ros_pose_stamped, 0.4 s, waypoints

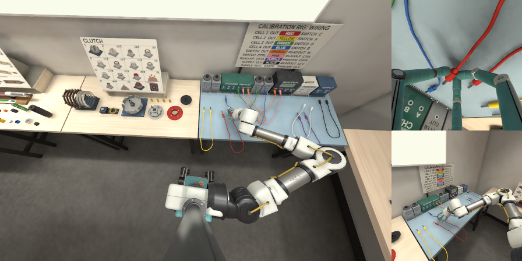R 627 -192 30, 50 19 -85, -36 93 0, 6, tips 0 -18 197, 2 3 197, -5 3 198. Base. Camera 112 -2 922, 36 5 -93, 13 -99 -1
pose: {position: {x: 0.6272, y: -0.1924, z: 0.0297}, orientation: {x: -0.176, y: 0.945, z: 0.049, w: 0.272}}
gripper: {position: 0.0057}
thumb: {thumb_x: 0.0000, thumb_y: -0.0181, thumb_z: 0.1972}
index: {index_x: 0.0024, index_y: 0.0034, index_z: 0.1974}
middle: {middle_x: -0.0045, middle_y: 0.0029, middle_z: 0.1981}
base: {forward: 0.0000, left: 0.0000, turn_left: 0.000}

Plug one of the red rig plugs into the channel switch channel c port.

pose: {position: {x: 0.7022, y: -0.1978, z: 0.0688}, orientation: {x: -0.133, y: 0.952, z: 0.015, w: 0.274}}
gripper: {position: 0.0269}
thumb: {thumb_x: 0.0000, thumb_y: 0.0031, thumb_z: 0.1900}
index: {index_x: -0.0237, index_y: -0.0136, index_z: 0.1822}
middle: {middle_x: 0.0246, middle_y: -0.0141, middle_z: 0.1820}
